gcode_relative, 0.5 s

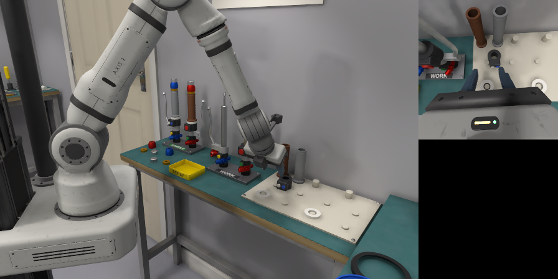R 580 79 86, 45 42 -79, 65 -76 -2, 47. Camera 223 -719 499, 18 92 -35, 98 -20 0

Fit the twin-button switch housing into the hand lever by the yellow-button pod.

G91 G1 X19.8 Y-5.3 Z-12.2 A-0.5 B-0.1 C-0.1 S46.9
